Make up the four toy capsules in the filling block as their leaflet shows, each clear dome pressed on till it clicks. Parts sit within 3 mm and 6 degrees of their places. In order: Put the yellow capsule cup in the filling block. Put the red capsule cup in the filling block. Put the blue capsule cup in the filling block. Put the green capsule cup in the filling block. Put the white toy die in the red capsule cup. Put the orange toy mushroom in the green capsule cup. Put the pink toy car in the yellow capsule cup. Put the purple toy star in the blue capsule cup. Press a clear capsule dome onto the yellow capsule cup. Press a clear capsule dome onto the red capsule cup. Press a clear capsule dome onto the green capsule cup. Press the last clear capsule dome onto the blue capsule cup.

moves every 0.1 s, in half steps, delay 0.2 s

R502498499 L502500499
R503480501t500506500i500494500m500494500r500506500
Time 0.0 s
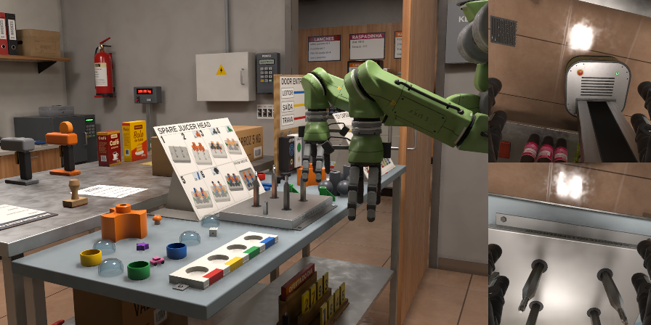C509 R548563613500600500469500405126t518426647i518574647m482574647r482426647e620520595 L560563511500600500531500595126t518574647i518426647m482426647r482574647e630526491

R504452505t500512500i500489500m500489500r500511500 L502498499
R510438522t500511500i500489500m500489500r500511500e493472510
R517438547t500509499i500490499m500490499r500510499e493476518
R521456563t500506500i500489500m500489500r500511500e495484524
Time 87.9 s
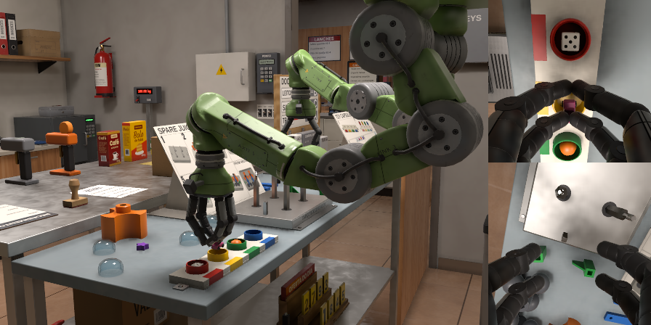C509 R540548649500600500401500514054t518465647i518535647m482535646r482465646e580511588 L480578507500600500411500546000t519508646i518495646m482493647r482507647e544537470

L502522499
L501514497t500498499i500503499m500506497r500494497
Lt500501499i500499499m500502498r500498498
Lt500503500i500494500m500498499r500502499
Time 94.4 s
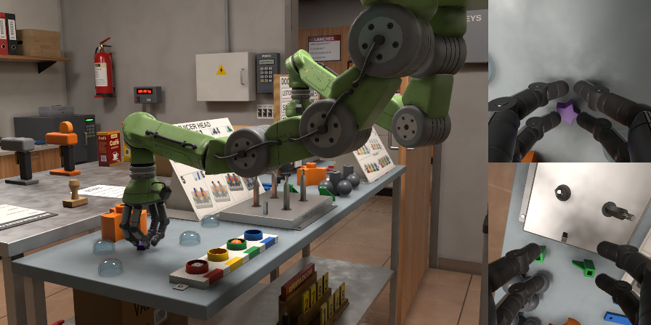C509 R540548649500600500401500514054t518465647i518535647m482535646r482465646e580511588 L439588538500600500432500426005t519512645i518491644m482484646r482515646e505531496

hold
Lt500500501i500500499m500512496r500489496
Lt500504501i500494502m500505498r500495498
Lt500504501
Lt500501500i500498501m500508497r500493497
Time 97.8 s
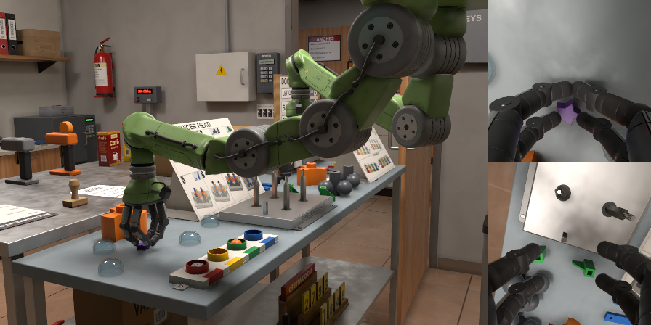C509 R540548649500600500401500514054t518465647i518535647m482535646r482465646e580511588 L439588538500600500432500426000t519508644i518495643m482484647r482515647e505531496

L516416499500502500500t500501500i500497501m500508497r500493497
L542414501t500496498i500505498m500513495r500487495
L567426503500502500500t500494497i500509496m500516494r500485494
L587448507
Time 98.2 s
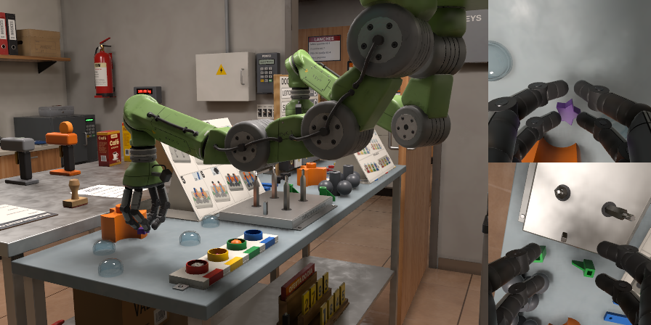C509 R540548649500600500401500514054t518465647i518535647m482535646r482465646e580510588 L441576538500600500432500427005t519511645i518491644m482484646r482515647e505527496

L598466509499502498500t500497499i500505498
L603484510t500504502i500495502m500506498r500494498
L605492509499504498500i500494502m500505498r500495498
L607498508i500495502
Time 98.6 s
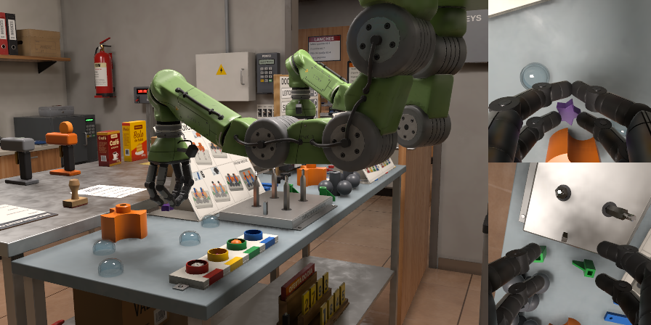C509 R540548649500600500401500514054t518465647i518535647m482535646r482465646e580510588 L457564539499600501431500428000t519508644i518495642m482484647r482515647e516526494

L607500508t500498499i500502499m500510496r500490496
L607506508501502497500t500494497i500509496m500516494r500484494
L604512507
L598524506499502498500i500506498
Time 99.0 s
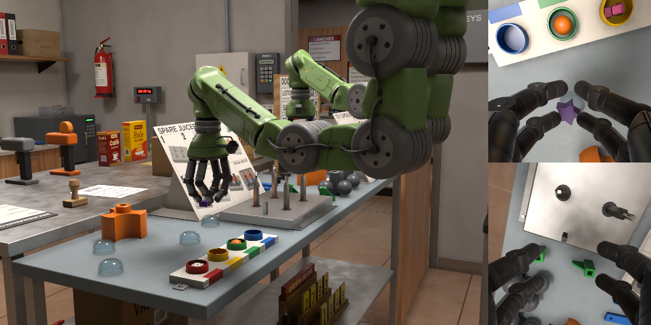C509 R540548649500600500401500514054t518465647i518535647m482535646r482465646e580510588 L479563541499600500430499429005t519511645i518491644m482484647r482515647e531529490

L589536507499504498500t500500501i500500501m500511495r500489495
L564550505t500504502i500494503m500505498r500495498
L534554501
L513536498t500501500i500498500m500508497r500493497
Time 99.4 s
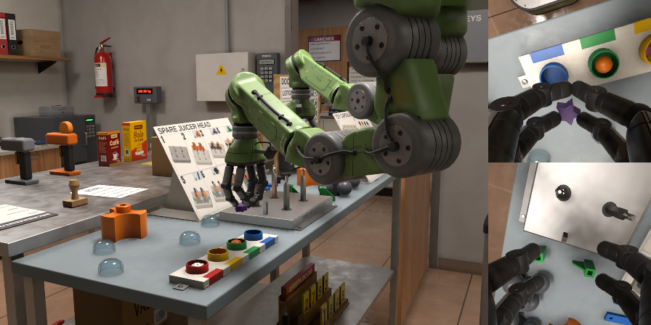C509 R540548649500600500401500514054t518465647i518535647m482535646r482465646e580510588 L500568543499600500428499430000t519508644i518495643m482484647r482515647e543534485

Lt500496498i500506497m500513495r500487495
Lt500494497i500509496m500516494r500484494
hold
L503502498t500497499
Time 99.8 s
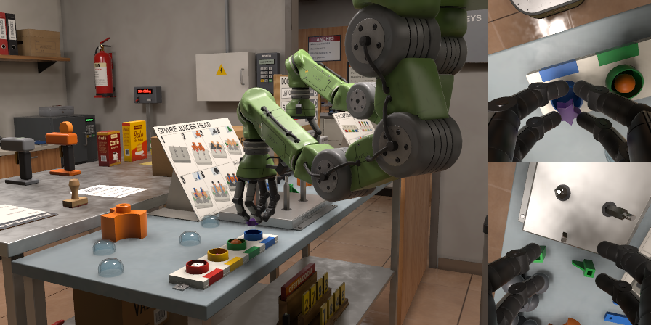C509 R540548649500600500401500514054t518465647i518535647m482535646r482465646e580511588 L504575543500600500428500431002t519510645i518492644m482484647r482515647e545540483

L503518498t500504502i500495502m500506498r500494498
L503532498i500494502m500505498r500495498e503516498
L503534498e502512496
L503526498t500498499i500502499m500510496r500490496
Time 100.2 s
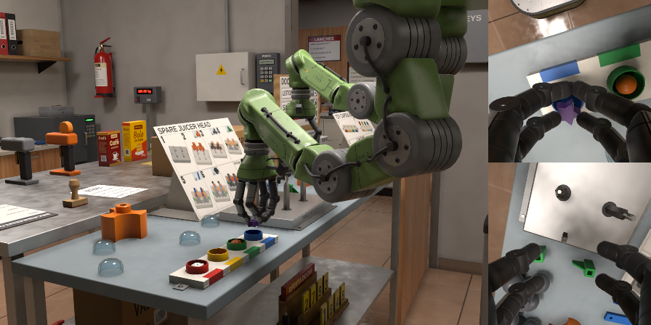C509 R540548649500600500401500514054t518465647i518535647m482535646r482465646e580511588 L505577543500600500428500431000t519509644i518495643m482484647r482515647e545541483

L502514499t500494497i500509496m500516493r500484493
L501504497500500500500m500515494r500485494
Lt500499499i500502499m500511495r500489495
Lt500505502i500493503m500504498r500496498
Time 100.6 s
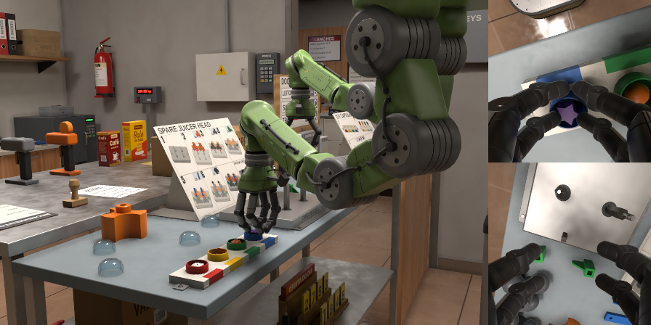C509 R540548649500600500401500514054t518465647i518535647m482535646r482465646e580511588 L505583544500600500428500431003t519510645i518492644m482484647r482515647e546544482

Lt500509503i500488504m500499500r500502500
Li500488504m500498500
Lt500505501r500503500
Lr500502500
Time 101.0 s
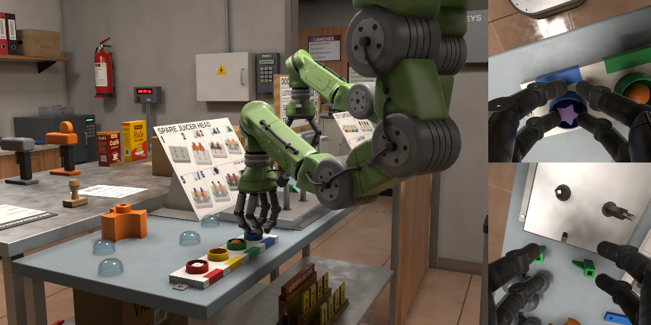C509 R540548649500600500401500514054t518465647i518535647m482535646r482465646e580511588 L505583544500600500428500431011t519515646i518487645m482484646r482516647e545544482

L501494497i500499500r500501500
L501490497t500503500i500497500m500497500r500503500
L501490497e500486500
L502492499r500502500
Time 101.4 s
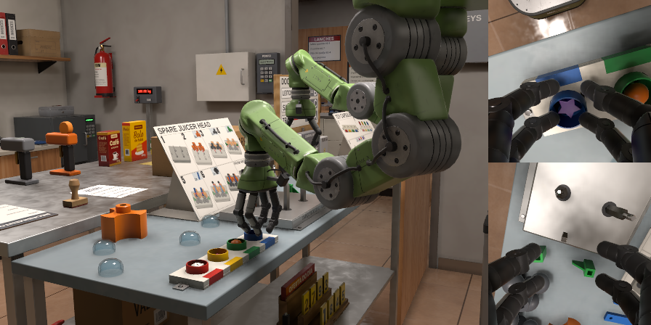C509 R540548649500600500401500514054t518465647i518535647m482535646r482465646e580511588 L505582544500600500428500431020t519518646i518482647m482482646r482518647e545544482

hold
hold
L501498497
hold
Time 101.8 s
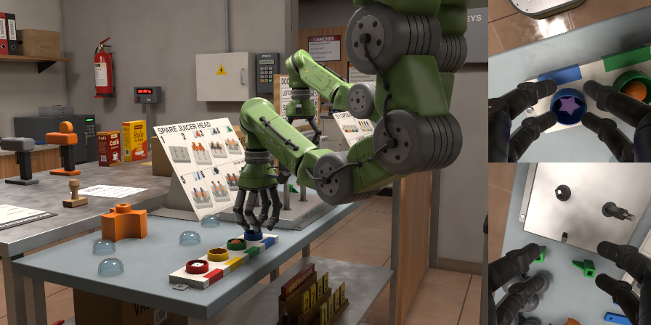C509 R540548649500600500401500514054t518465647i518535647m482535646r482465646e580510588 L505581544500600500428500431025t519520646i518480647m482479647r482520647e546542482

L501496497t500503500i500497500m500497500r500503500
L501482497t500509500i500491500m500492500r500509500
L496464498500498500500t500514500i500486500m500486500r500514500
L472450502500496500500
L447448507500494500500
L421460512500492500500
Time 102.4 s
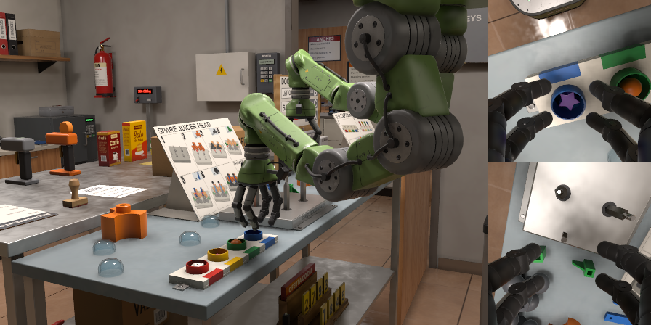C509 R540548649500600500401500514054t518465647i518535647m482535646r482465646e580510588 L504577544500600500428500430041t519529646i518472647m482472647r482528647e545539483

L409476516500492500500
L402490516500492500500
L402500516501492502500
L404508514501492502500
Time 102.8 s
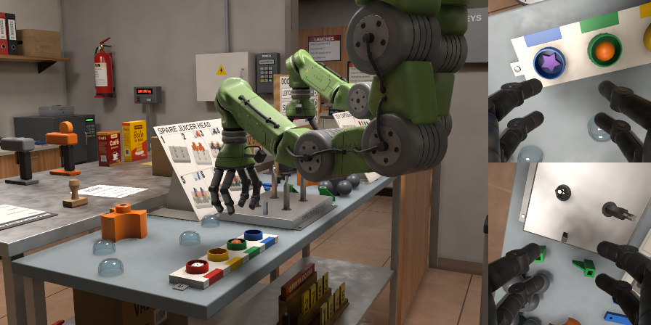C509 R540548649500600500401500514054t518465647i518535647m482535646r482465646e580510588 L489569547501600499432500427054t519535646i518465647m482465647r482535647e535532491

L412518513502494503500
L433532509502494503500
L457540505502494503500
L481528501
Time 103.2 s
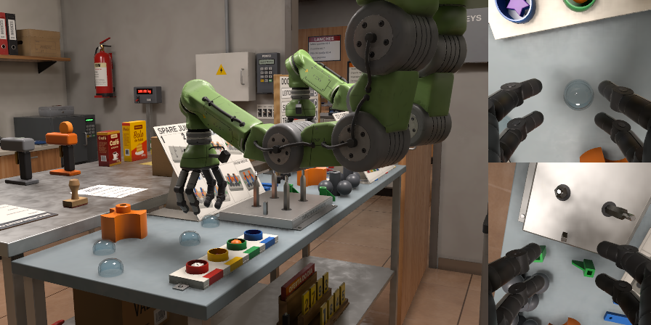C509 R540548649500600500401500514054t518465647i518535647m482535646r482465646e580510588 L469571551501600499436500423054t519535646i518465647m482465647r482535647e522529499

L497512499
hold
hold
hold
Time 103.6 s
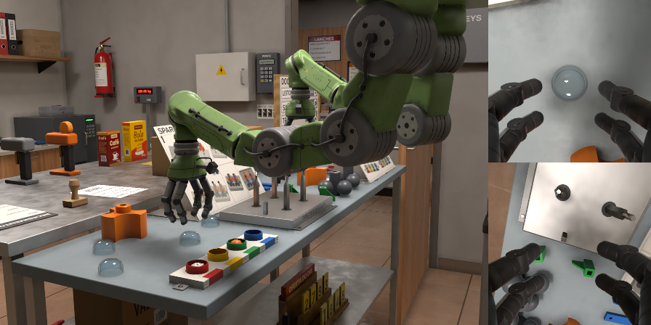C509 R540548649500600500401500514054t518465647i518535647m482535646r482465646e580510588 L463577552500600500438500421054t519535646i518465647m482465647r482535647e518532500

hold
L501500497
hold
hold
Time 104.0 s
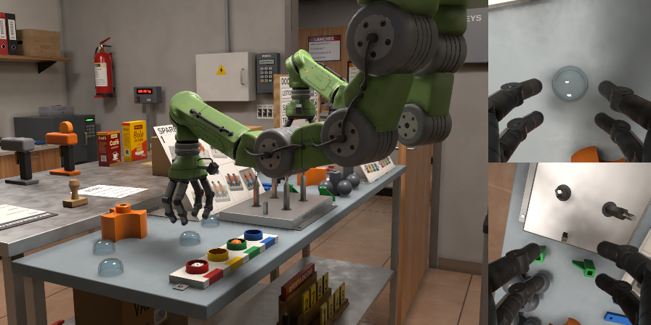C509 R540548649500600500401500514054t518465647i518535647m482535646r482465646e580510588 L463577552500600500438500421054t519535646i518465647m482465647r482535647e518532500

hold
L502522496
L505546497
L505552497
L502542496502500499500t500498500i500503500m500503500r500497500
